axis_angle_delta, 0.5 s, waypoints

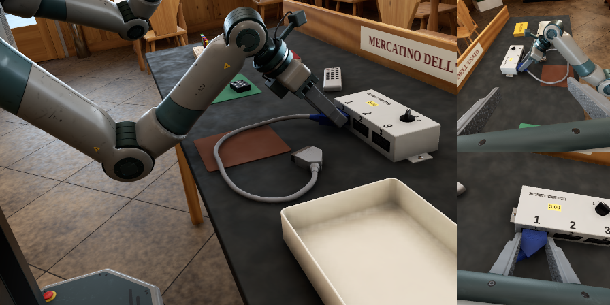R 735 -235 33, 64 0 -77, 0 -100 0, 46. L 600 78 284, 17 -81 -56, -97 -23 3, 128. Camera 366 -940 388, 17 87 -47, 95 -27 -14

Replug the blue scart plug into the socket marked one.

right position: 0.0 0.0 0.0; rotation: -0.09 0.06 0.99 0.5; gripper: 6.8
left position: -0.1 0.0 0.0; rotation: 0.42 -0.89 0.17 0.1
